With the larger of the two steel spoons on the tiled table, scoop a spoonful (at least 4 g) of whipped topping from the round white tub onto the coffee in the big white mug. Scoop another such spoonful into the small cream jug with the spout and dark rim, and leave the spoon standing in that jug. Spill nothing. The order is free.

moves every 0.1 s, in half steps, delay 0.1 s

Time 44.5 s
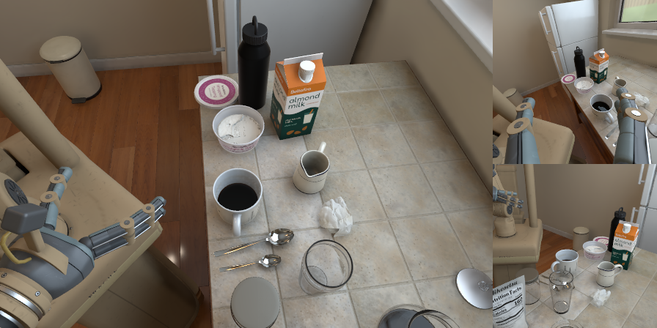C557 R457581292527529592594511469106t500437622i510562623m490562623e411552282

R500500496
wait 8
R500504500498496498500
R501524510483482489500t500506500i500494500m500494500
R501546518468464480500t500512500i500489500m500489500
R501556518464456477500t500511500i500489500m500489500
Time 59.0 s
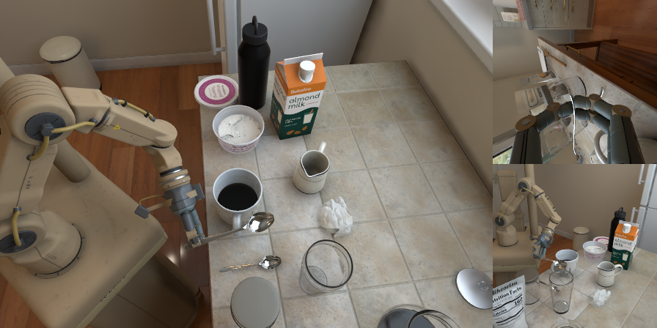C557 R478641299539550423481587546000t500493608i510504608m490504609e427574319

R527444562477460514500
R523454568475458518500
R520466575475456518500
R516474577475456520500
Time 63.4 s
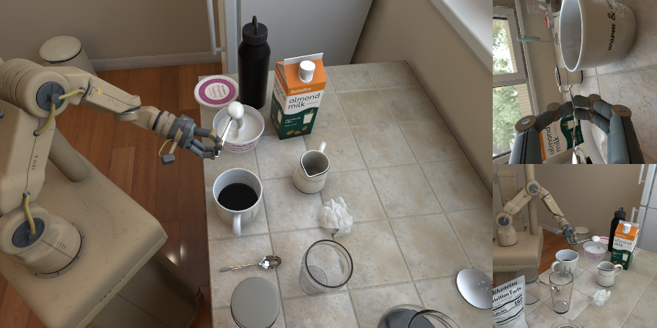C557 R484643353590538478463593507000t500493608i510504609m490504609e418580335

R502496494
R512478473498502504500
R522462450495502510500
R525458434493504513500
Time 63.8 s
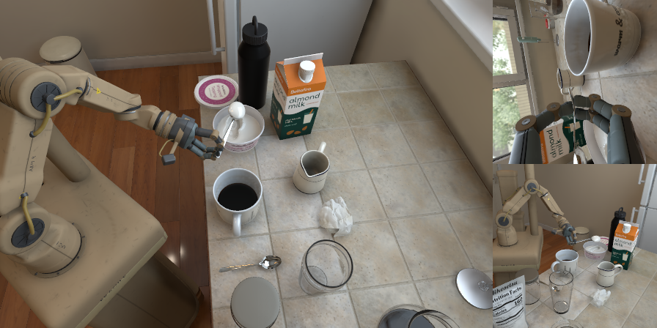C557 R487639348588541477459591505000t500493608i510504609m490504609e418576329

R523462430493504513500
R520468428493502515500
R518474426493500515500
R516482423493498515500
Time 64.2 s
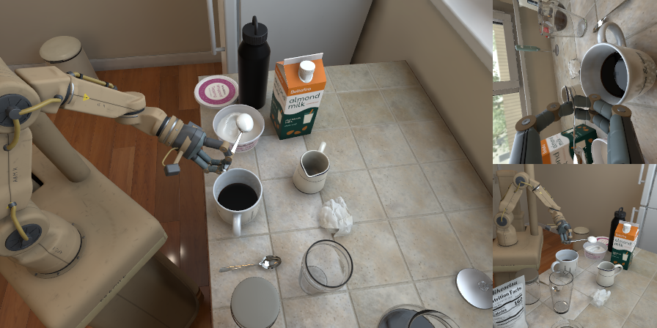C557 R491632332583549473450586501000t500493608i510504609m490504609e417569317

R512486423491498515500
R508488423491498515500
R504490421491498513500
R500492422489496511500
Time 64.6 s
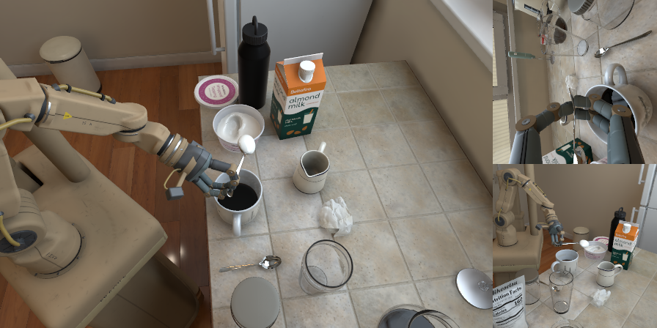C557 R493629316578556472440580494000t500493608i510504609m490504609e414565307

R494492422487496509500
R490492421485498509500t500516485i500489494
R486492427485498509500
R490496455490498505500
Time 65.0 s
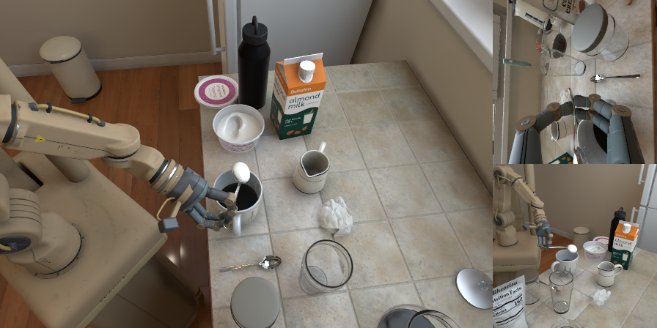C557 R491628299575558468435574484000t500493608i510504609m490504609e408563301

R497498482
hold
hold
hold
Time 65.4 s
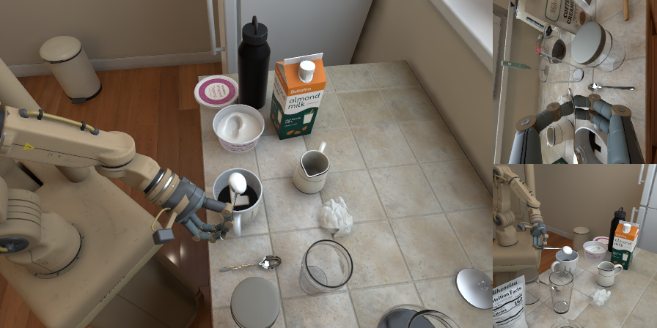C557 R490627298575558468435574482000t500493608i510504609m490504609e407563301

hold
hold
hold
hold
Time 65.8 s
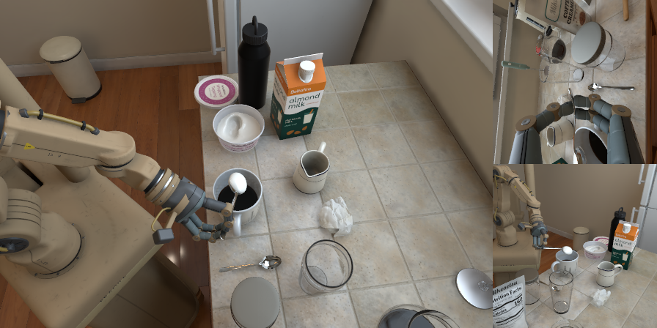C557 R490627298575558468435574482000t500493608i510504609m490504609e407563301

hold
hold
hold
hold
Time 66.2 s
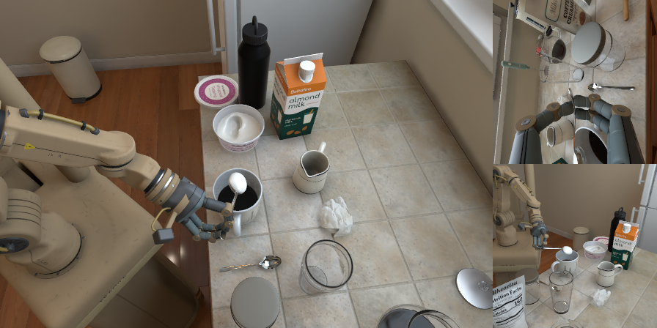C557 R490627298575558468435574482000t500493608i510504609m490504609e407563301

hold
hold
hold
hold
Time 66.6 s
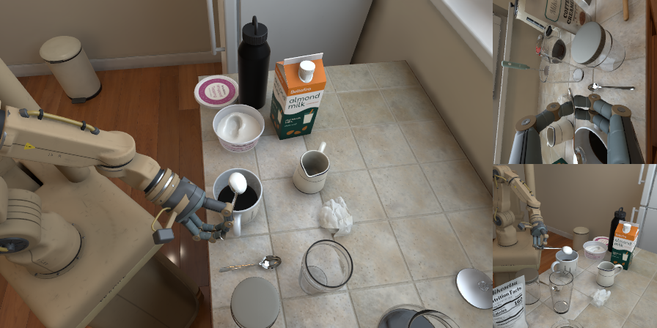C557 R490627298575558468435574482000t500493608i510504609m490504609e407563301

hold
hold
R502492504487506511500
R503484512471512520500
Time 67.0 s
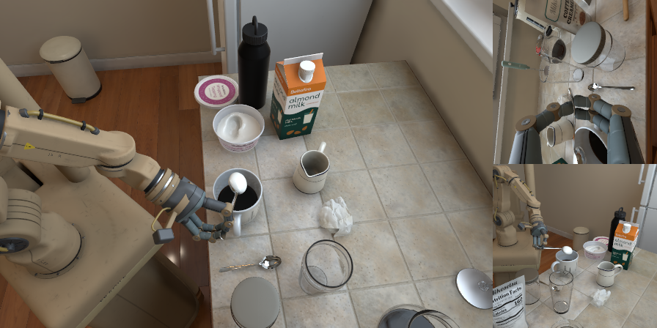C557 R491627298572559464432571480000t500493608i510504609m490504609e409563301

R502488520468514525500
R500494520470516524500
R500500520474516524500
R500506522476518522500
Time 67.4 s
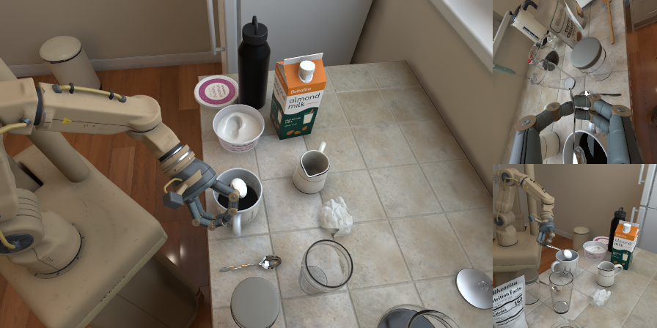C557 R490625302556560443418552475000t500493608i510504609m490504609e418567309

R500514522479518520500
R502520522485518519500
R502522522487518517500
R502526520489518515500
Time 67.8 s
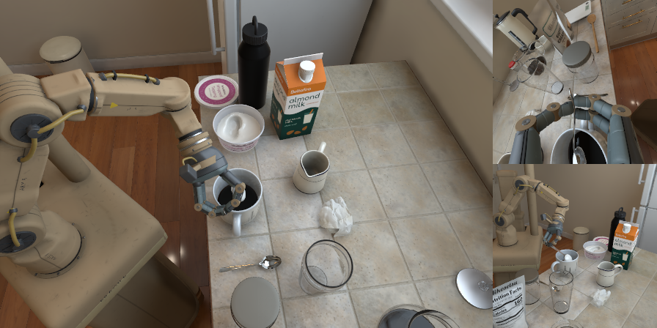C557 R490629308538558428409536481000t500493608i510504609m490504609e429575319

R499536512495516512500
R496542502499514510500
R482528495500508506500
R475510494
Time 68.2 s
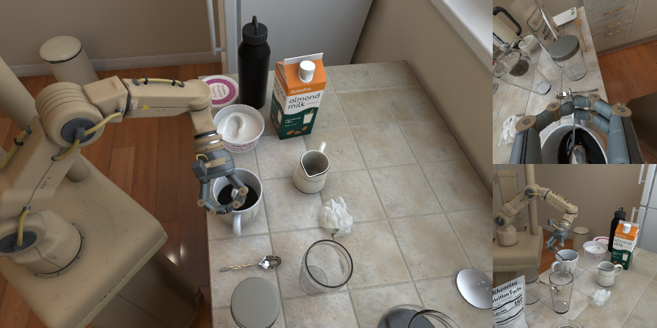C557 R488636310526558423405528490000t500493608i510504609m490504609e434582323

R510500497502500500500
R544498503
R512500499
R465500493
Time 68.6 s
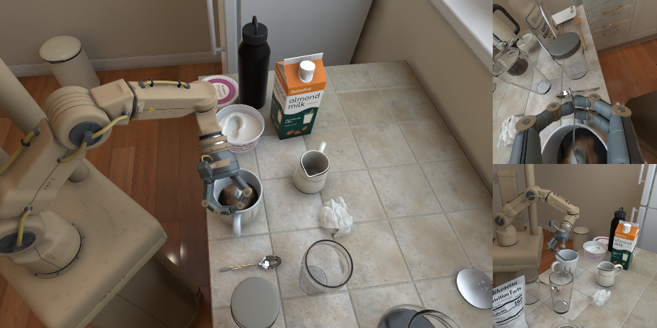C557 R491637310525559423405528490000t500493608i510504609m490504609e436584324

R490498495
R534498501
R510502499
R465502493
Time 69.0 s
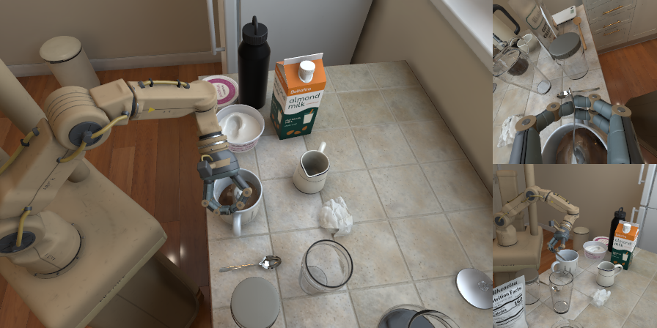C557 R491637310525559423405528490000t500493608i510504609m490504609e436584324

R490498495
R534498501
R510502499
R465502493
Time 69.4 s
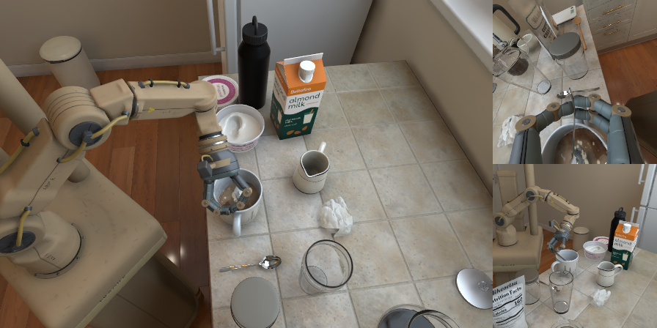C557 R491637310526559423405528490000t500493608i510504609m490504609e436584324

R490498495
R534498501
R510502497
R465502493
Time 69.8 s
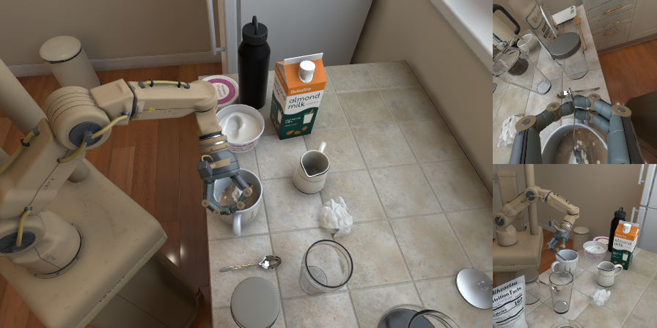C557 R491637310526559423405528490000t500493608i510504609m490504609e436584324

R490498495
R534498501
R510500499
R465500493
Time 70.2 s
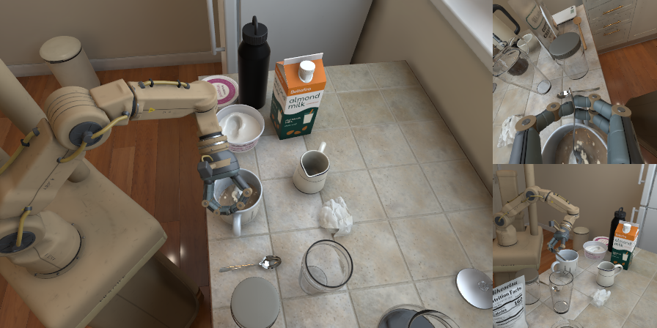C557 R491637310526559423405528490000t500493608i510504609m490504609e436584324

R488498495500500500500
R532500502
R510502499
R467500493
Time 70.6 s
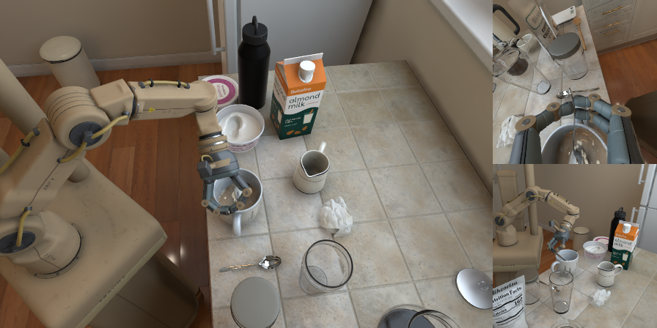C557 R491637310525559423405528490000t500493608i510504609m490504609e436584324

R490498495
R534500501
R512502499
R465496493
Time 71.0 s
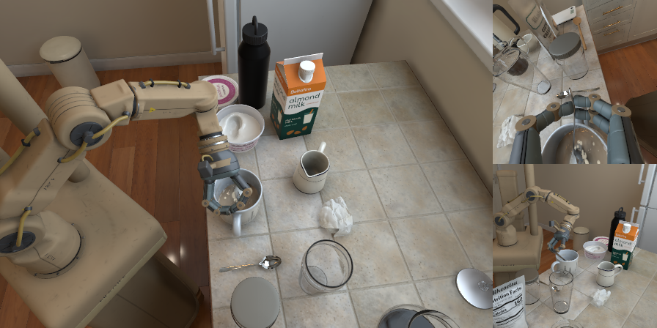C557 R491637310525559423405528490000t500493608i510504609m490504609e436584324

R463468491500494496500
R487442493499486490500
R507430485499480486500
R514434477499476482500
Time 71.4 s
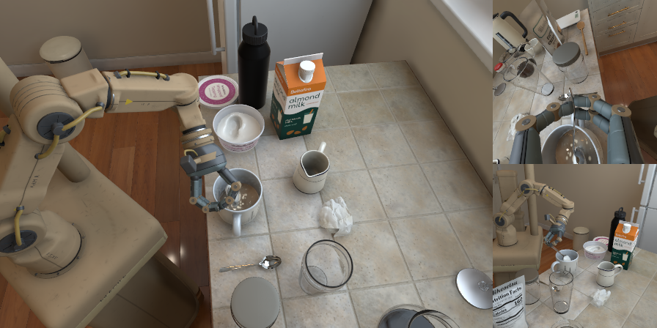C557 R488626308536556426408534481000t500493608i510504609m490504609e428575319

R509460481499484488500
hold
R502498498
hold
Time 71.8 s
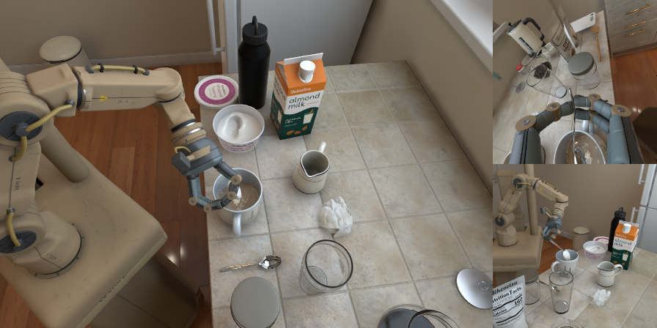C557 R489621307545554429412539474000t500493608i510504609m490504609e424571316

hold
hold
hold
hold
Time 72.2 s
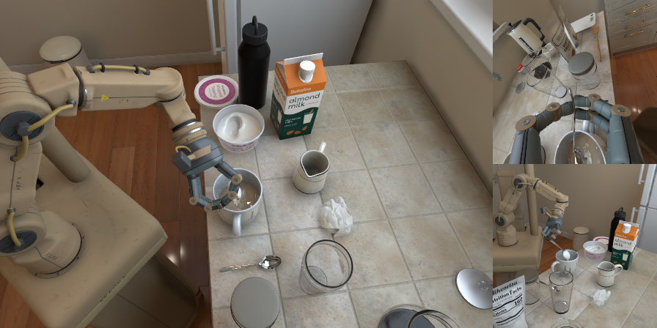C557 R489621307544554428412539474000t500493608i510504609m490504609e424571316

hold
hold
hold
hold
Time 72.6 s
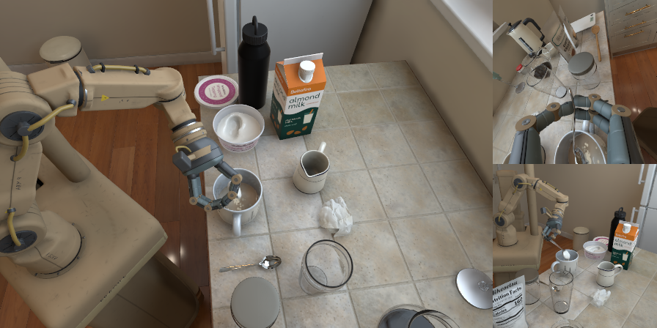C557 R489621307544554428411539474000t500493608i510504609m490504609e424571316

hold
hold
hold
hold
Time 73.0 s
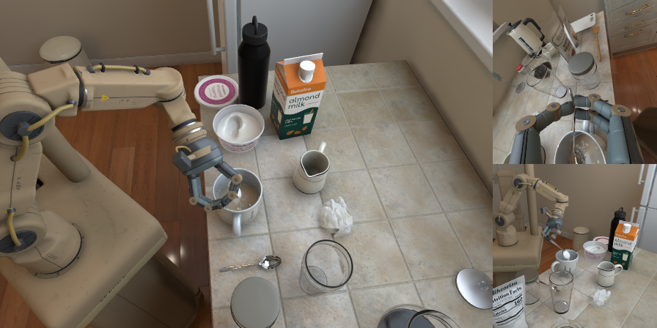C557 R489621307544554428411539474000t500493608i510504609m490504609e424571316

hold
hold
hold
hold
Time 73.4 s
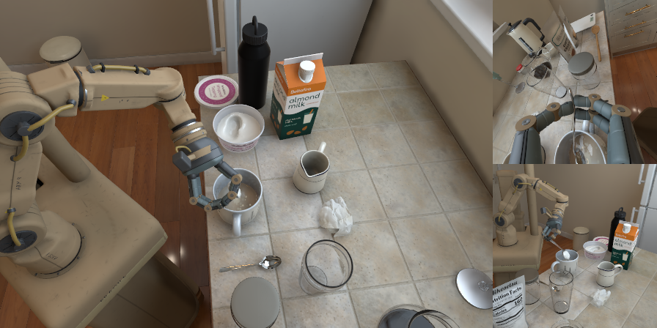C557 R489621307544554428411539474000t500493608i510504609m490504609e424571316

hold
hold
hold
hold
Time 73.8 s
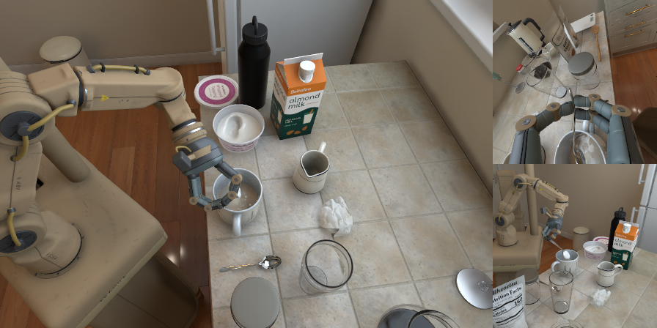C557 R489621307544554428411539474000t500493608i510504609m490504609e424571316

hold
hold
hold
R502506498500500502500
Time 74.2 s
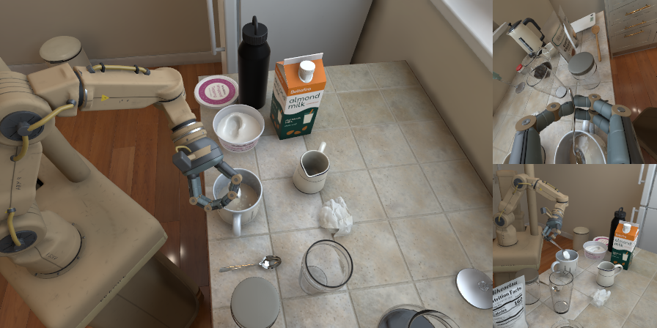C557 R489621307544554428411539474000t500493608i510504609m490504609e424571316

R513538507503504512500
R523572514506510524500
R517574511504514522500
R502556502503512514500
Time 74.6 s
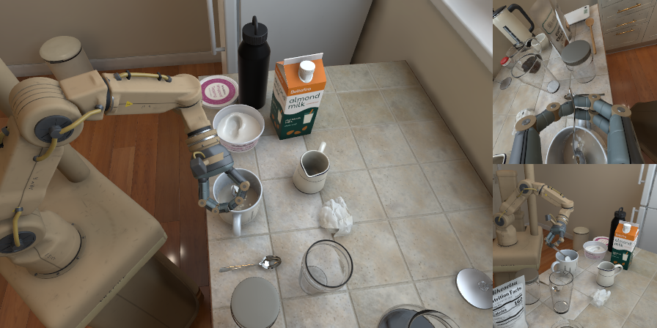C557 R492633309532560427406528481000t500493608i510504609m490504609e433579321

R480530496503508508500
R471510492
R512500499
R549498506
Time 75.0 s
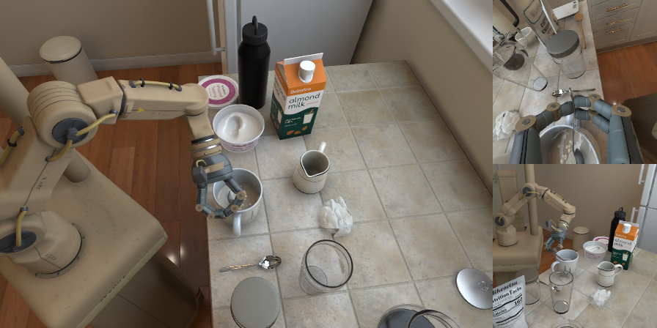C557 R490637309528562426404525485000t500493608i510504609m490504609e434581322

R512500499
R461500491
R490498495
R538498503
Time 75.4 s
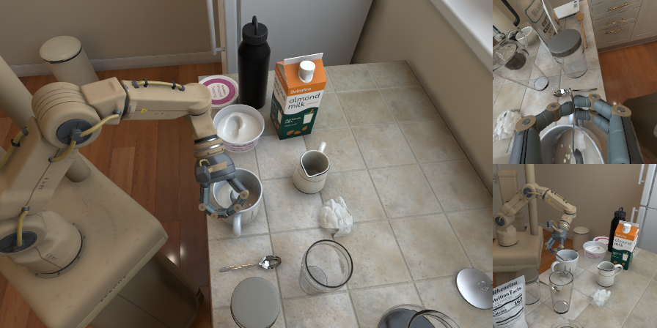C557 R491637309528562426404525485000t500493608i510504609m490504609e434581322

R510502499500500500500
R461502491
R488498495
R538498503
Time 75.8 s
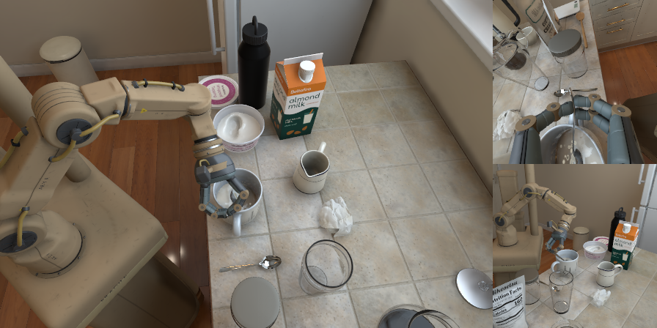C557 R490637309528561426404525484000t500493608i510504609m490504609e434581322

R512500499
R461502491
R488498495
R538498503
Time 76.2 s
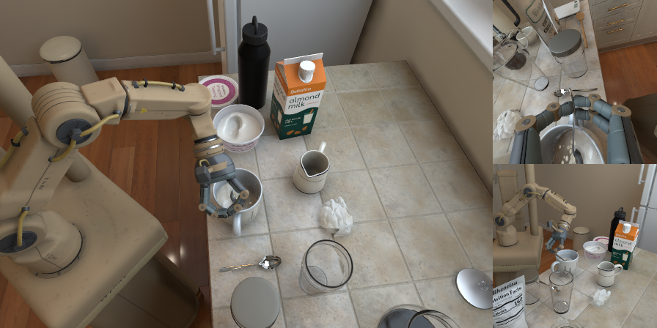C557 R491637309528561426404525484000t500493608i510504609m490504609e434581322

R512502499
R461502491
R488498495
R536498503
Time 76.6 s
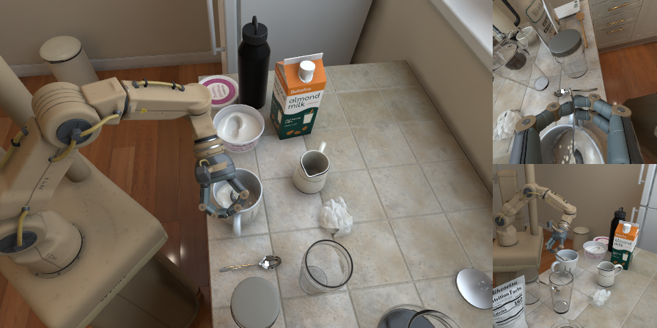C557 R491637309528561426404525484000t500493608i510504609m490504609e434581322

R512502499
R463502491
R488498495
R536498503
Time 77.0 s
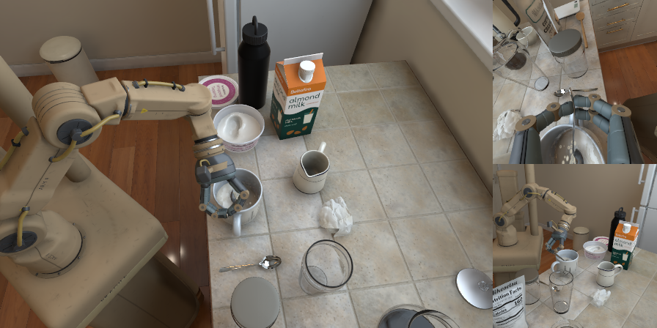C557 R491637309528562426404525484000t500493608i510504609m490504609e434581322

R516500501
R467496491
R461468489502494494500
R485442491501486490500
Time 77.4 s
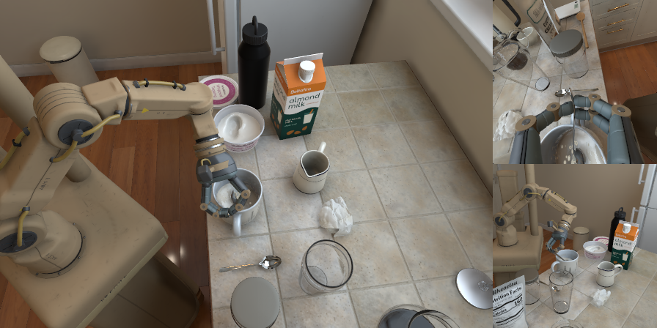C557 R489634309530561427405526483000t500493608i510504609m490504609e432578321

R507430485499480486500
R516434479499476482500
R513460483499484488500
R503486492500494496500
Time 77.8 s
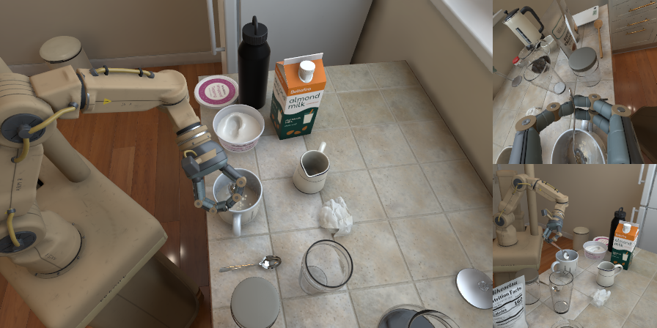C557 R491621306547557432412536469000t500493608i510504609m490504609e424571315

hold
hold
R500500496
hold
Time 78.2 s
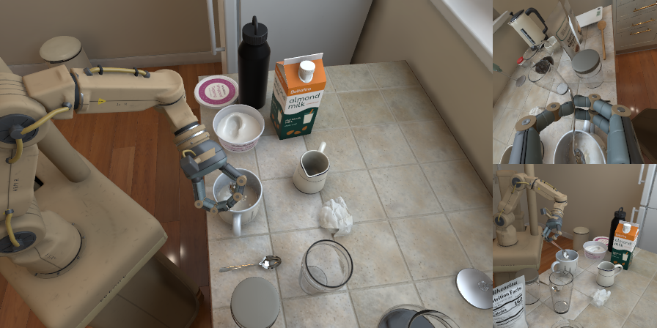C557 R491621306547557433412536469000t500493608i510504609m490504609e424570315

hold
hold
hold
Rt500516484m500486490
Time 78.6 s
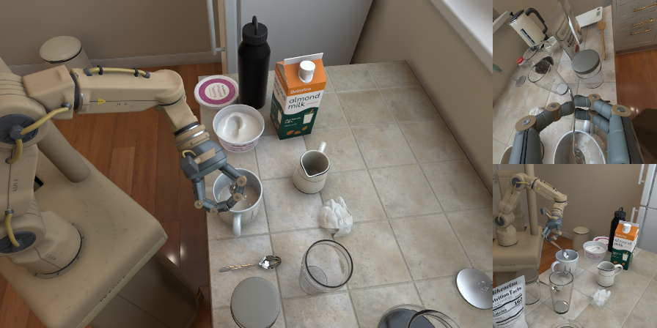C557 R491621306547557432412536469000t500493608i510504609m490504609e424570315

hold
hold
hold
hold
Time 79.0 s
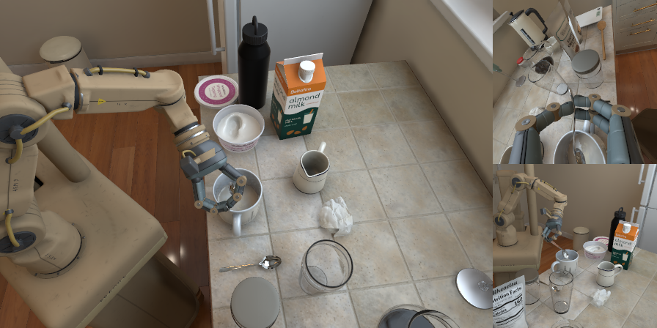C557 R491621306547557432412536469000t500493608i510504609m490504609e424570315

hold
hold
hold
hold
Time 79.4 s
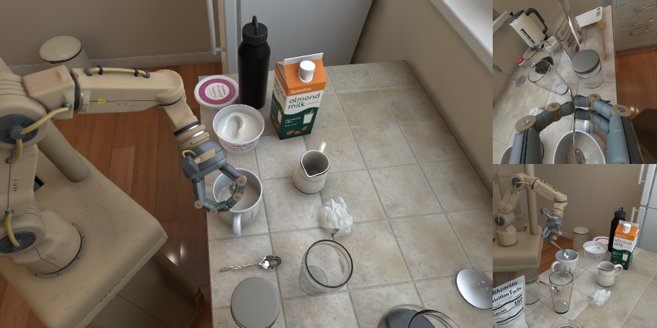C557 R491621306547557432412536469000t500493608i510504609m490504609e424570315

hold
hold
hold
hold
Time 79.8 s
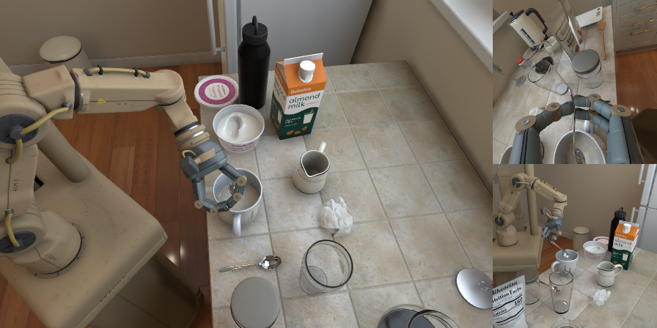C557 R491621306547557432412536469000t500493608i510504609m490504609e424570315

hold
hold
hold
hold
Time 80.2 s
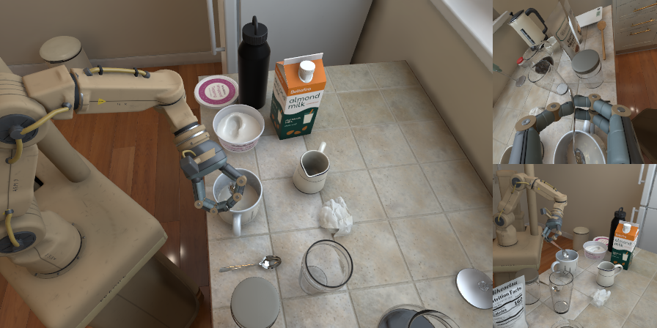C557 R491621306547557432412536469000t500493608i510504609m490504609e424570315

hold
hold
hold
hold
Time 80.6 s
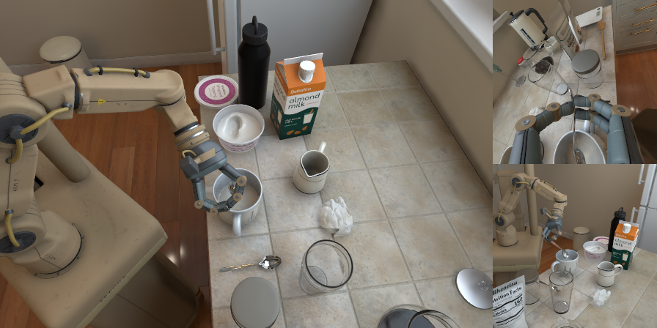C557 R491621306547557432412536469000t500493608i510504609m490504609e424570315

hold
hold
hold
hold
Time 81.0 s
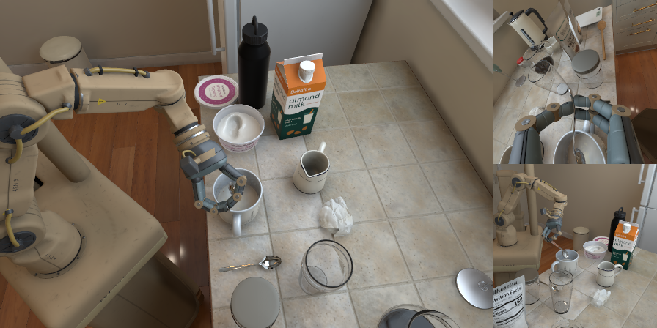C557 R491621306547557432412536469000t500493608i510504609m490504609e424570315

hold
hold
hold
hold
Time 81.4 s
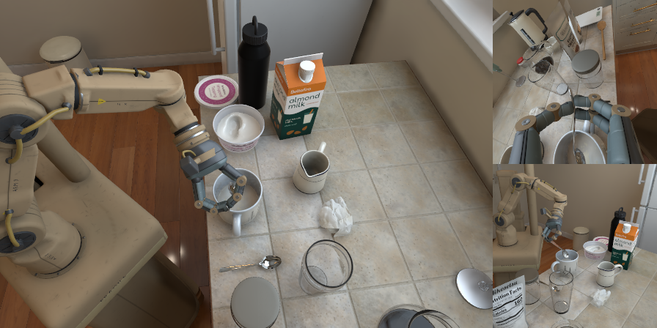C557 R491621306547557432412536469000t500493608i510504609m490504609e424570315

hold
R508476479517486487500
R514456473530474474500
R509470509526482474500
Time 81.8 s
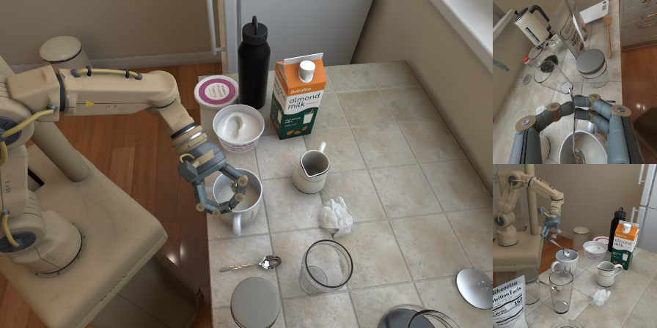C557 R493616303559559444419548465000t500493608i510504609m490504609e416566308

R507494560517496481500
R509508586509500483500
R505512586503500482500
R498516580499498482500
